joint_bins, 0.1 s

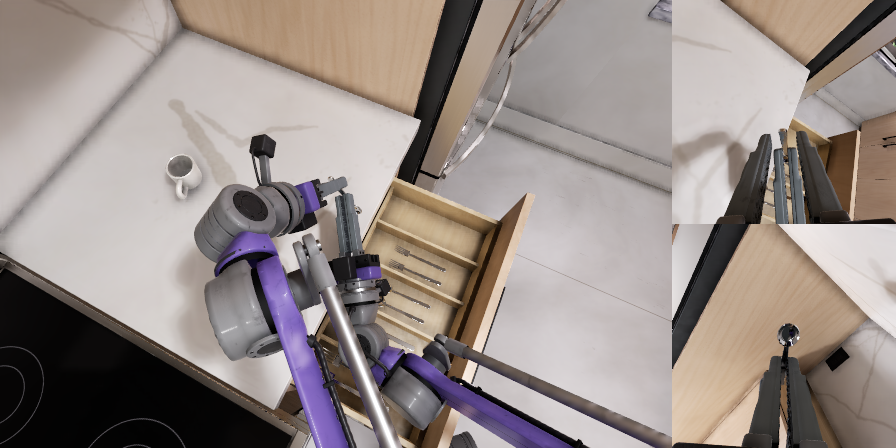R joints -31 33 128 -117 46 79, 637 57 353, 96 -19 19, 26 80 -53, 5. L joints 4 27 80 45 62 154, 654 74 390, 41 -59 -70, -25 -81 53, 26. Torso joints 266. Camera 368 153 949, 36 -11 -93, -31 -95 -1

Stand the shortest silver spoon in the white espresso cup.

128 128 128 128 128 128 15 127 129 129 128 127 129 84 128
